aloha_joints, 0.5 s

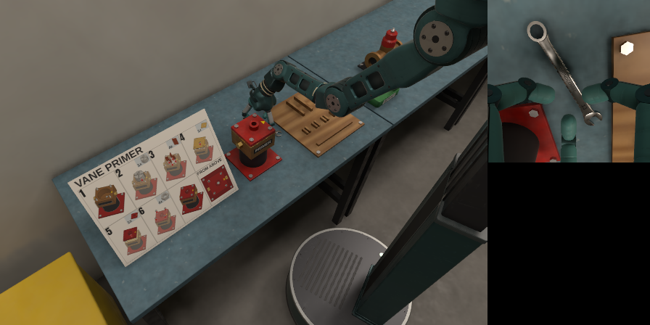R joints 24 27 55 37 -62 113, 544 -140 25, 0 0 -100, -86 -52 0, 34, tips 0 -26 136, 22 13 136, -22 13 136. Torso joints 789. Base. Camera 96 670 950, 34 -52 -78, -85 -53 -2
[0.416, 0.473, 0.954, 0.646, -1.076, 1.970, 0.23, 0.000, -0.026, 0.136, 0.022, 0.013, 0.136, -0.022, 0.013, 0.136, 0.789, 0.000, 0.000, 0.000]

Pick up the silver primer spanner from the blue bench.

[0.416, 0.497, 0.832, 0.672, -0.990, 1.907, 0.23, 0.000, -0.025, 0.136, 0.021, 0.012, 0.136, -0.022, 0.013, 0.136, 0.789, 0.000, 0.000, 0.000]
